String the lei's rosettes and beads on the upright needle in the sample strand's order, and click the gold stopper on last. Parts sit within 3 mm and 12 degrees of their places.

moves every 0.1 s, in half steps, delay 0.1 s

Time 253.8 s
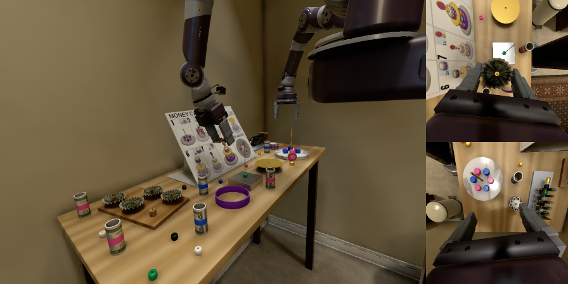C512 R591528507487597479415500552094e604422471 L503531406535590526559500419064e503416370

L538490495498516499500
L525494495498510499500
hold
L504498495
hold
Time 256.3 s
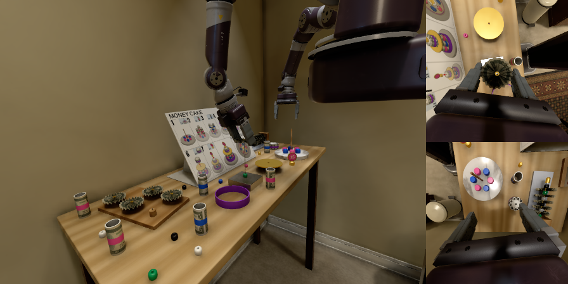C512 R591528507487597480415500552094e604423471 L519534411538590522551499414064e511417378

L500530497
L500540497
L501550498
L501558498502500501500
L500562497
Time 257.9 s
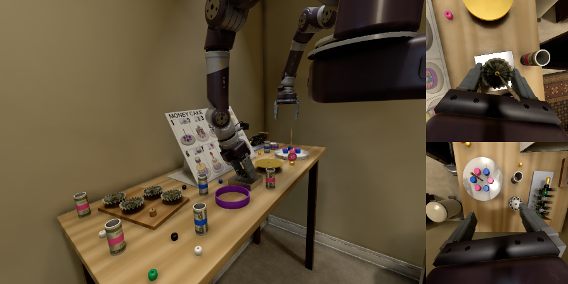C512 R591528507487597479415500552094e604423471 L519563411537590522551500414064e507443384

hold
hold
hold
hold
hold
L495486493
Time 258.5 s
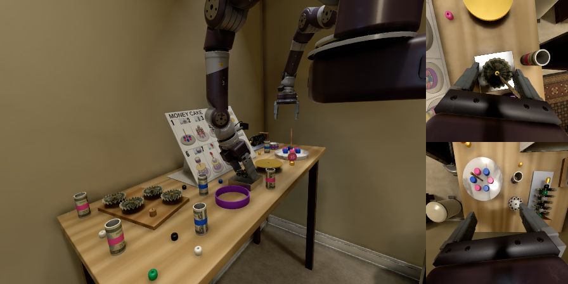C512 R591528507487597479415500552094e604423471 L519563411538590522551500414076e507443384

L488468490
L476448479
L468438463
L459446440
L452462420
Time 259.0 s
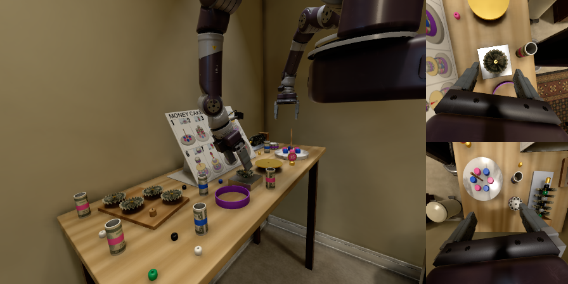C512 R591528507487597479415500552094e604423471 L513551405537590523551501414076e504434379

L452478408
L455488402
L456496400
L456500400
L454502399
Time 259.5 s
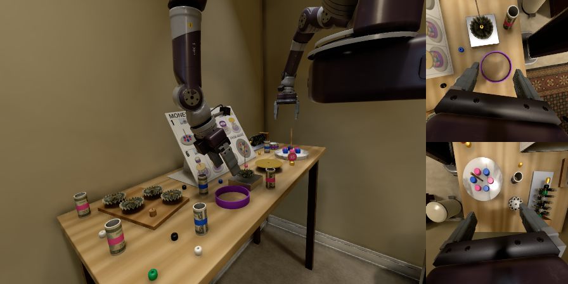C512 R591528507487597479415500552094e604423471 L500547381538590523551501414076e493427361

L454502399
L454502399
L456502400
L458502401
L456504400
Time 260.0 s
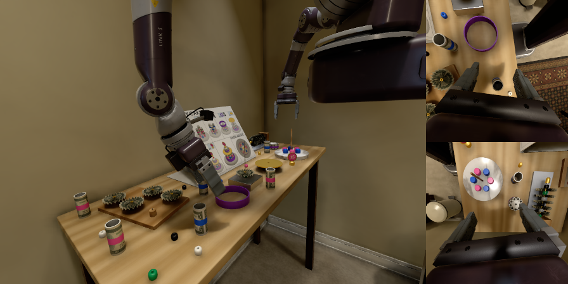C512 R591528507487597479415500552094e604423471 L488547354538590523551501414076e483428340

L458510407
L462516415
L470524433
L479528451
L489528470
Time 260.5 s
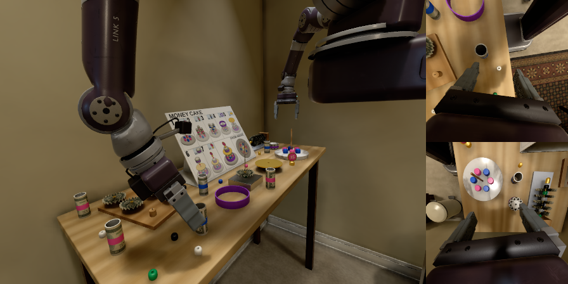C512 R591528507487597480415500552094e604423471 L478551333538590523551500414076e479433323

L496522486
L498512496
hold
hold
hold
hold
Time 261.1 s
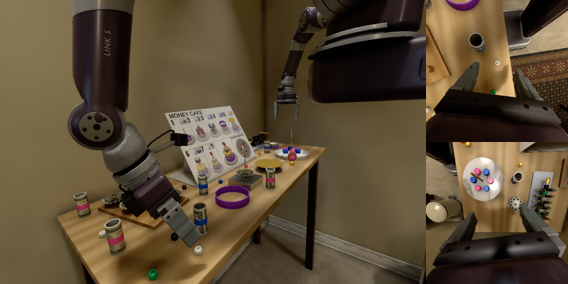C512 R591528507487597480415500552094e604423471 L476555331538590522551500414076e478438320

hold
hold
L503498500
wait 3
L501498498500500500460
L501500498500500500460
L501500498500500500460
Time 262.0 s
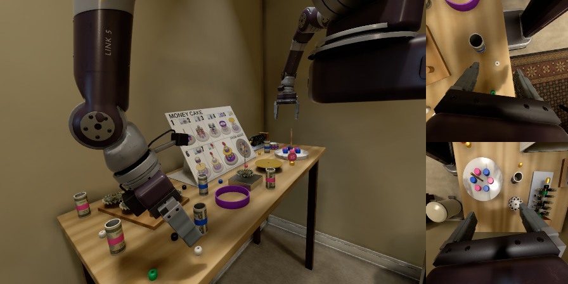C512 R591528507487597480415500552094e604423471 L477555331538590522551500414067e478438320

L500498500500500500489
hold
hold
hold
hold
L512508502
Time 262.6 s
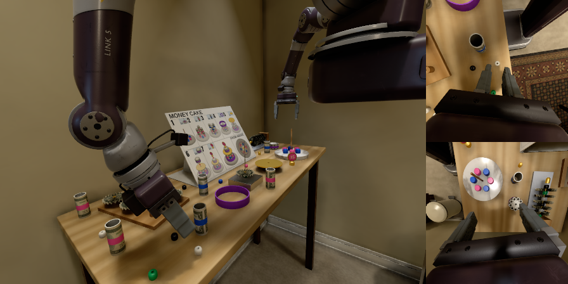C512 R591528507487597480415500552094e604423471 L476555331538590522551500414026e478438320

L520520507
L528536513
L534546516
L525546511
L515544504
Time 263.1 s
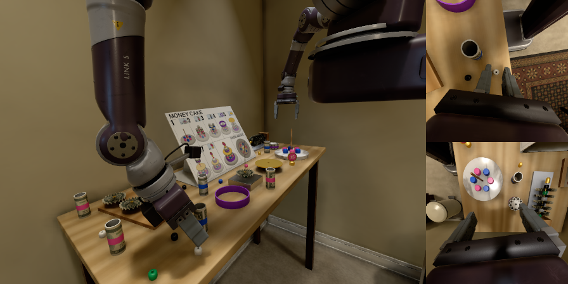C512 R591528507487597480415500552094e604423471 L483564334538590522551499414026e477443322

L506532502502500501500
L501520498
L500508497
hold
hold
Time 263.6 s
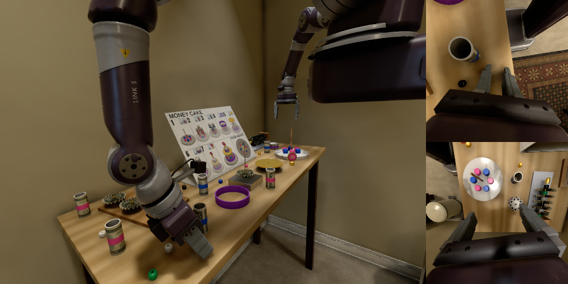C512 R591528507487597480415500552094e604423471 L483570334538590522551500414026e476451322

hold
hold
L501486498
L501470498
L494452495
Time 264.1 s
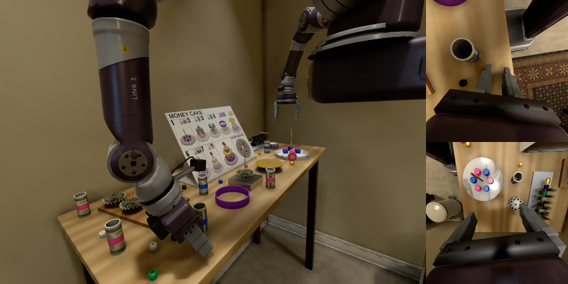C512 R591528507487597480415500552094e604423471 L483569334538590522551500414026e477449322

L486442491
L480450486
L476462482
L479476485
L483484489
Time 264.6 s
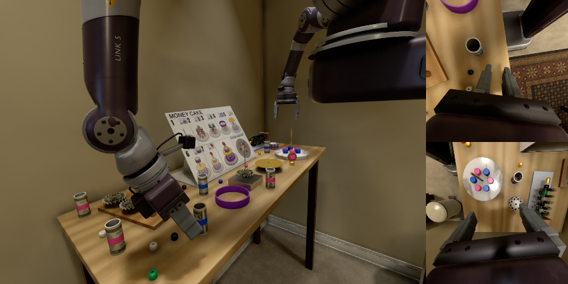C512 R591528507487597480415500552094e604423471 L478556331537590522551500414026e478439321

hold
hold
hold
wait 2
L492496501500496500500
L482494503500490500500
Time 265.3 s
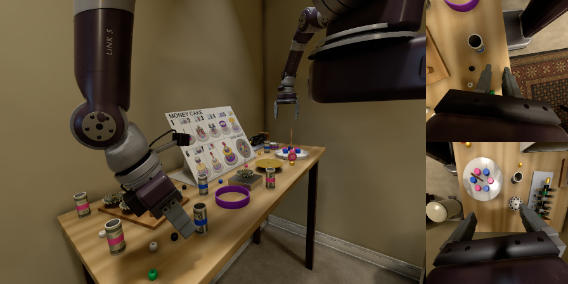C512 R591528507487597480415500552094e604423471 L477555331538590522551500414026e478438320

L471492504500482500500
L459490505500476500500
L451488506500472500500
L445488506499470502500
L448488506500470500500
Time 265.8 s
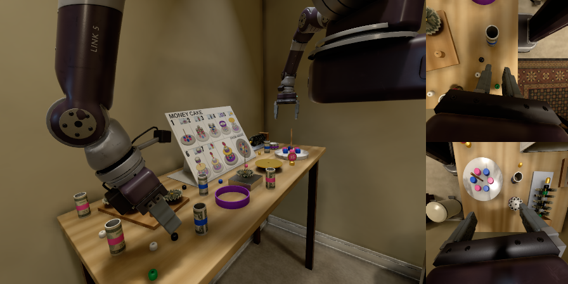C512 R591528507487597480415500552094e604423471 L468553332533590528565500424026e477438319

L455488507502474501500
L462490505502478501500
L471492504500482500500
L480494502500488500500
L487496500500494503500
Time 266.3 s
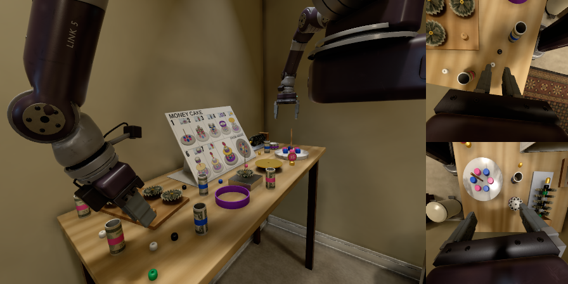C512 R591528507487597480415500552094e604423471 L456551334526590535581499441026e476439318

hold
L500498500500498500500
hold
hold
hold
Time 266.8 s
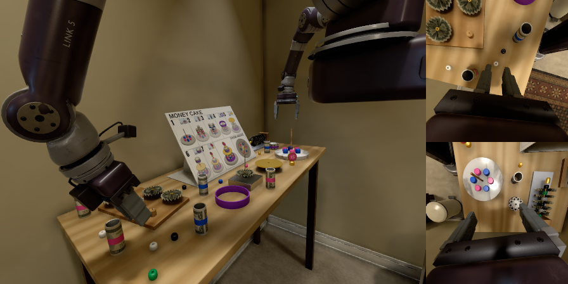C512 R591528507487597480415500552094e604423471 L454550334525590536583500444026e476439318

L506512505
L512530513
L516548521
L519562527
L516564521
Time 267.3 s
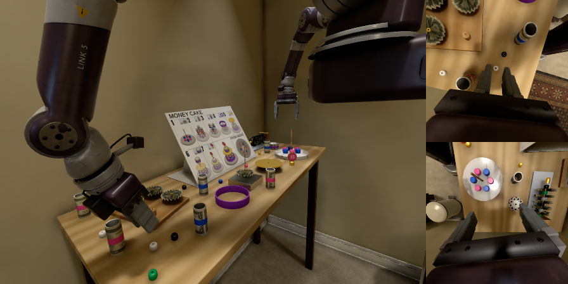C512 R591528507487597480415500552094e604423471 L457558338525590536583500444026e475444319

L511556512
L506540502
L503526500
L501512498
hold
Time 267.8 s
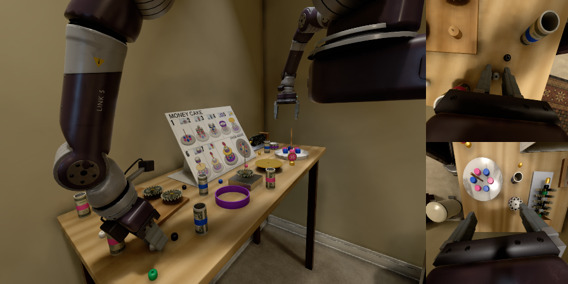C512 R591528507487597480415500552094e604423471 L459570340525590536582500443026e474455321

hold
hold
hold
L501498498500500500486
hold
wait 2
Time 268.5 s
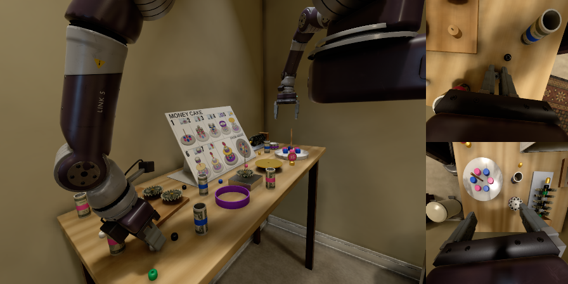C512 R591528507487597480415500552094e604423471 L458570340525590536583500444015e474456321

hold
L502498501500500500496
hold
L501500498
hold
L501490498
L501474498
L508452506500502500500
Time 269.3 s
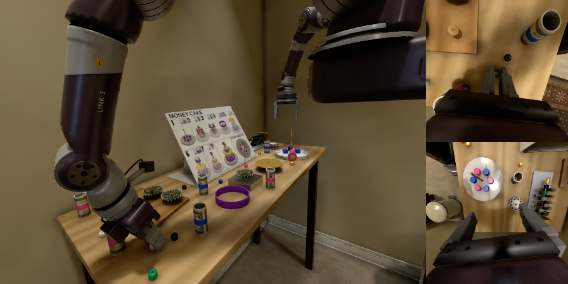C512 R591528507487597480415500552094e604423471 L459570340525590536583500444015e474455321

L522432521500506500500
L538426542500512500500
L553432561501514498500
L564442573501514498500
L568450578501514498500
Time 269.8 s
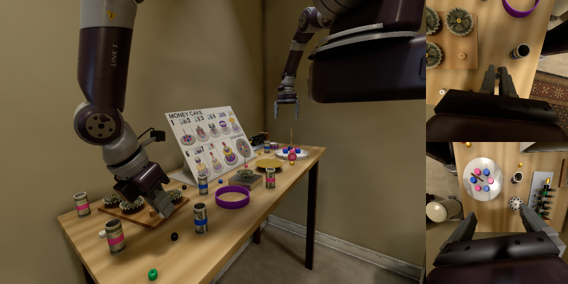C512 R591528507487597480415500552094e604423471 L465554348526590534579500438015e477438328

L568452578501514498500
L569454579501516498500
L569454579501516498500
L569454579503514497500
L568454578503514497500
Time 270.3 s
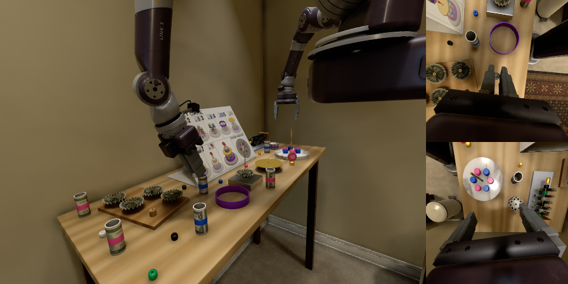C512 R591528507487597480415500552094e604423471 L483541370530591529570500428015e487423346

L569454579501514498500
L568454578501514498500
L568454578503514500500
L567458575503514500500
L566462574501514498500
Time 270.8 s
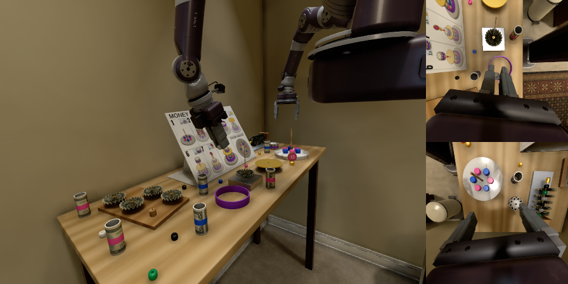C512 R591528507487597480415500552094e604423471 L501530391534591525560500420015e501412362

L557476566503512497500
L547492556503510497500
L532506540501508498500
L517514520
L506514505
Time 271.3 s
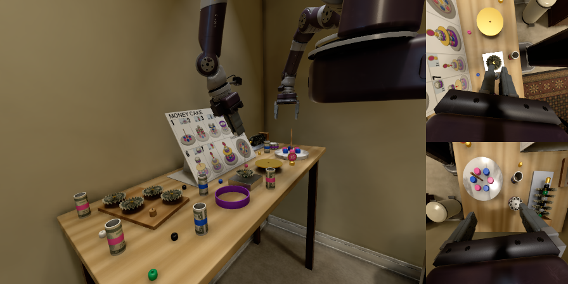C512 R591528507487597480415500552094e604423471 L514525407537590522552500414015e511410372

hold
hold
hold
hold
hold
L507500501
